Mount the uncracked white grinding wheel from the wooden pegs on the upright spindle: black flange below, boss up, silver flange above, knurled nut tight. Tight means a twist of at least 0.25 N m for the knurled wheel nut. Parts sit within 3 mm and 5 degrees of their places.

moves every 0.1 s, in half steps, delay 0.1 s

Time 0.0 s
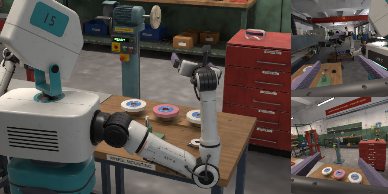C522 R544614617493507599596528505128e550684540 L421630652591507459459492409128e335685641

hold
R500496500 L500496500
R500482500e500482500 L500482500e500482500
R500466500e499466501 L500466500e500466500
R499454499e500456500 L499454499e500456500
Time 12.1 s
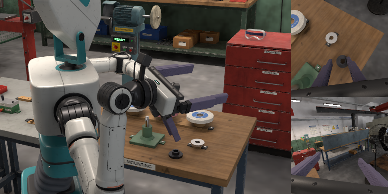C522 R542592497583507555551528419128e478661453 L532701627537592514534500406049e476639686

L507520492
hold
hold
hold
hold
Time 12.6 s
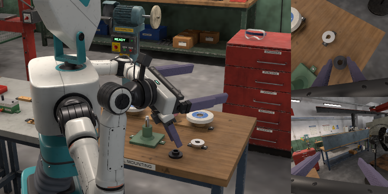C522 R542592497583507555551528419128e478661453 L533703626538592514535500406049e477641685

L500514500500500500497
L501528502500500500495
L501536502
L500534500
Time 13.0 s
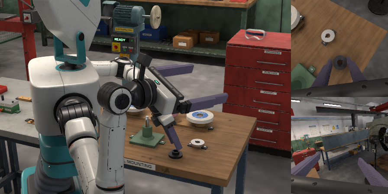C522 R542592497583507555551528419128e478661453 L533708626538592514535500406044e476643685

L500532500e499506498
L500526500e499506498
L500516500
hold
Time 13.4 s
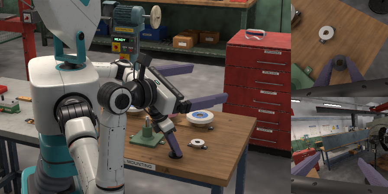C522 R542592497583507555551528419128e478661454 L533714626538592514535500406044e476645684

hold
L500500500500500500476
hold
hold
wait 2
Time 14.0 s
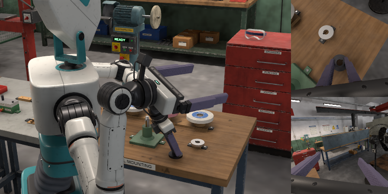C522 R542592497583507555551528419128e478661453 L533714626538592514535500406030e476645684

hold
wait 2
L498482501499504498500
L496462505499510498500
L492448509500520500500
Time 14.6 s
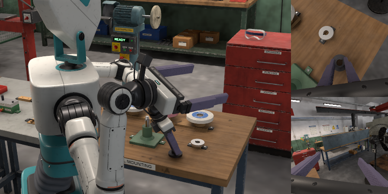C522 R542592497583507555552528419128e478661453 L533710626539591512531500405030e475643686

L487442514501528502500
L485440518500532500500
L485442518500534500500
L483444519500536500500
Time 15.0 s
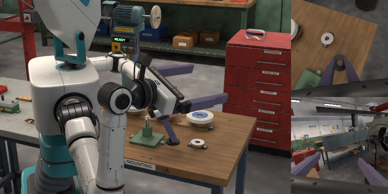C522 R542592497583507555552528419128e478661454 L529697630540591503508500400030e468636695

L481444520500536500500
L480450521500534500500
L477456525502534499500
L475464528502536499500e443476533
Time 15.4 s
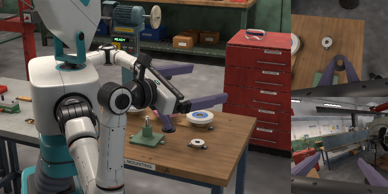C522 R542592497583507555552528419128e478661454 L525686635540591492480500402030e457631702

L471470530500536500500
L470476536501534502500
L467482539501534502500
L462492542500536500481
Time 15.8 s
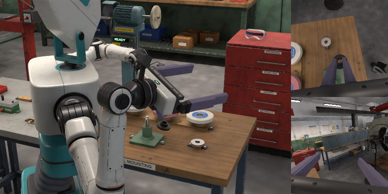C522 R542592497583507555552528419128e478661454 L518681642536591482455500411020e442628709

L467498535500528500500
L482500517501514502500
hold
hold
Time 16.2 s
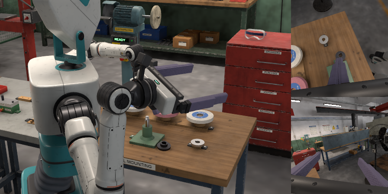C522 R542592497583507555552528419128e478661454 L514680647533591477443500418000e435628711

hold
L503508498502492499507
L507516496502482499512
L510524494503474501500
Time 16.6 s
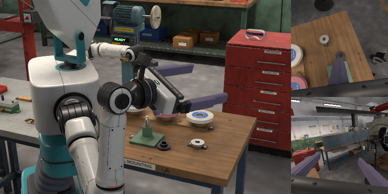C522 R542592497583507555551528419128e478661454 L514682646535592480449501414000e436629710

L510530494504468500521
L512534493506466499500
L512534493506466499508
L512534493504464500500
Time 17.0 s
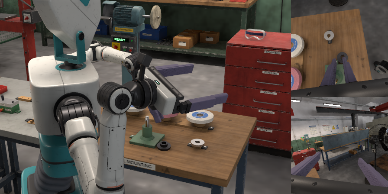C522 R542592497583507555551528419128e478661453 L517689645538592493472505404029e444631708

L513532490503464498508
L511534491505464497500
L510532494506464499508
L510532494504466500500e550512471
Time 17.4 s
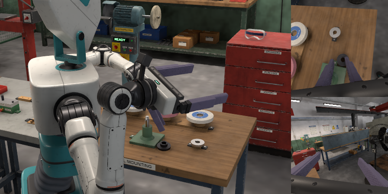C522 R542592497583507555551528419128e478661453 L520697643539592508499509400045e455635703

L509530492504468500504
L508524493504474500500
L505516497502482499500
L502508499502490499500
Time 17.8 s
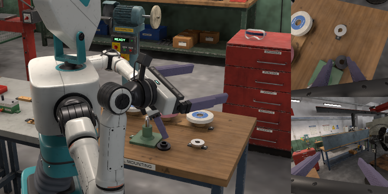C522 R542592497583507555551528419128e478661453 L521702642537591518519511403049e463638698

hold
hold
hold
L500514500498502501497
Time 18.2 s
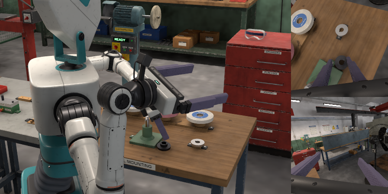C522 R542592497583507555551528419128e478661453 L521702642537591519521512403049e464638697

L500530500
L500536500498500501500
L500534500498500501496
L500530500
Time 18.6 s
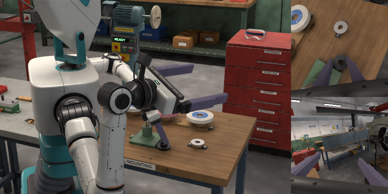C522 R542592497583507555552528419128e478661453 L521709642536592518520511403042e463642697

L500526500
L499516498
hold
hold
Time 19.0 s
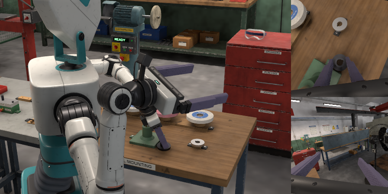C522 R542592497583507555551528419128e478661453 L521713642536592518520511403042e463643697

L500500500500500500478
hold
hold
hold
hold
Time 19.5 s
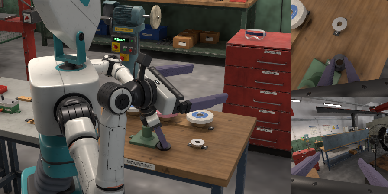C522 R542592497583507555551528419128e478661453 L521713642536592518520511403031e463643697

hold
L498480501500504500490
L497460502500510500500
L496442505497522499500
L492434507496532500500
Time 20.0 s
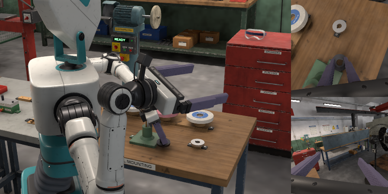C522 R542592497583507555552528419128e478661453 L521706642537592513511510401031e460639699

L490430510496534500500e449454536
L487432510496536500500
L487436510496536500500
L486444512497536502500
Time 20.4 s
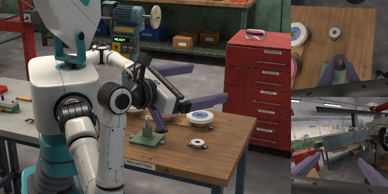C522 R542592497583507555552528419128e478661454 L518691645539592499484506402031e448631706

L482450517497536502500
L474456524497536502500
L466466533497536502500
L461480541497536502500
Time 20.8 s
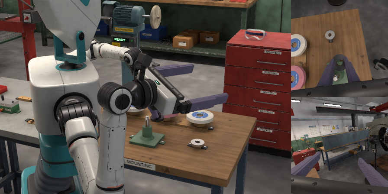C522 R542592497583507555552528419128e478661454 L512681650535593486457503410031e434628711

L461492541497536502500
L463502537497534502500
L472514527499528503500
L482518517499520503500
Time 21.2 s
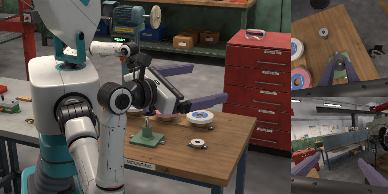C522 R542591497583507555552528419128e478661454 L505682658529592476436500423031e421628712

L492512507
hold
hold
L500512500500502500500
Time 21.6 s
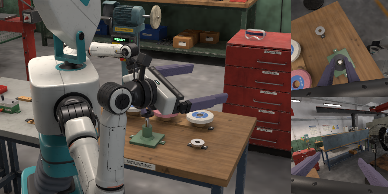C522 R542592497583507555551528419128e478661454 L504683659528593474433499426031e420629712

L500526500500504500500
L500526500
L500520500
L498518501
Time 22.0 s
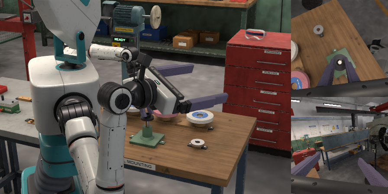C522 R542592497583507555551528419128e478661454 L504689659527593474432499427031e420630712

L498518501
L500510500
hold
hold
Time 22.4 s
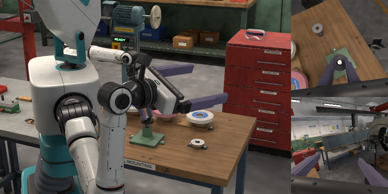C522 R542592497583507555551528419128e478661454 L504691659527593474432499427031e419631712

L500514500
L500526500
L500524500
L500514500500500500512
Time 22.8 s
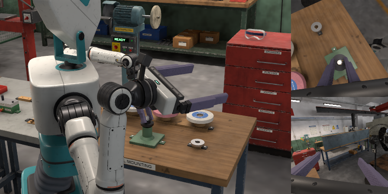C522 R542592497583507555551528419128e478661454 L504695659527593474432499427031e419632712

L500508500
hold
hold
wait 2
L499478498
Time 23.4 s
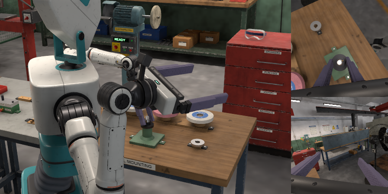C522 R542592497583507555551528419128e478661454 L504696659527593474432499427043e420632712

L500454500500498500510
L502438503500490500500
L510436506499480498524
Re500502500 L532452516499472498500e514484501
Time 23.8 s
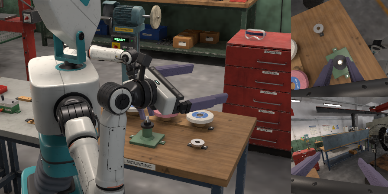C522 R542592497583507555551528419128e478661454 L504686659529592475436499423047e419629712

L555472528499466498524
L573490539499464498500
L580502544498464497514
L583504545500464496500
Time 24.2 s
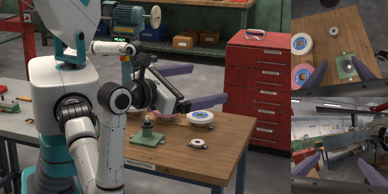C522 R542592497583507555551528419128e478661454 L517681666535592483458499409092e428628712

L585504544500464496515
L585506544500464496500
L582510548501462497514
L580514547502462496500e557496483
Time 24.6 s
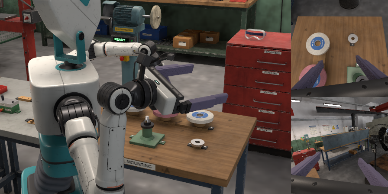C522 R542592497583507555551528419128e478661454 L536682676541591492484499401121e441630709

L578522543501464495503
L575528543501464495500
L572536542502464496500
L568540539501464495500
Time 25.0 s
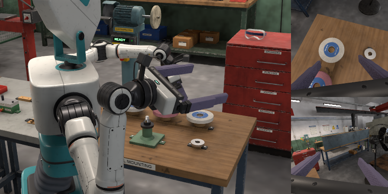C522 R542591497583507555551528419128e478661454 L552687685543590505512499401128e454631704

L559544535501466495500
L546538529502474496500
L532530521503482498500
L517516509
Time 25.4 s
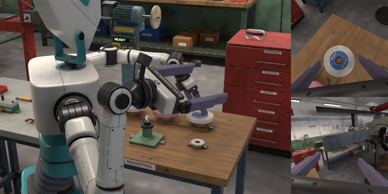C522 R542592497583507555551528419128e478661454 L564696692542589515534500406128e463634698

L504506502501498497500
L500500500
L500500500500500500500
hold
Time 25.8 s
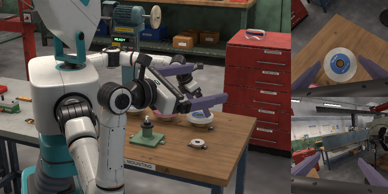C522 R542591497583507555552528419128e478661454 L565697693543589517537500407128e463634698

hold
L501514502
L501530502
L501536502
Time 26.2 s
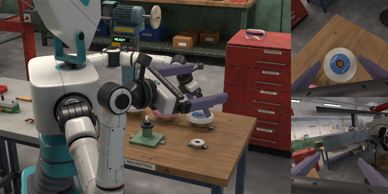C522 R542591497583507555552528419128e478661454 L566699693543589517537500407128e464636697

L501532502
L500530500
L500528500
L500516500
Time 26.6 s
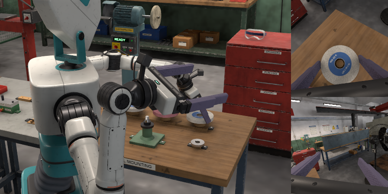C522 R542592497583507555551528419128e478661454 L566706693542589517537500407128e464639697

hold
hold
L500500500500500500485
hold
hold
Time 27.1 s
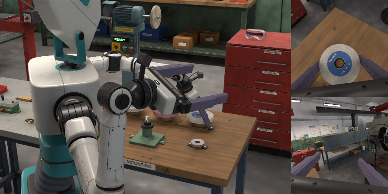C522 R542592497583507555551528419128e478661454 L566708693543589517537500407128e464639697

hold
hold
hold
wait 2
L500482500
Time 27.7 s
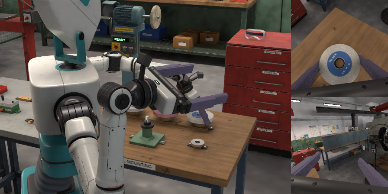C522 R542592497583507555551528419128e478661454 L566708693543589517537500407125e464639697

L496462498
L482448489501496497500
L461444481500490500500
L446442471500488500500
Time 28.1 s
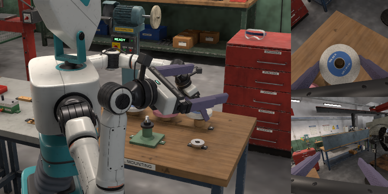C522 R542592497583507555552528419128e478661454 L561699691542589519540500408125e461635699

L436440465500486500500e469468522
L427450461500484500500
L422458459498484501500
L418470457498484501500
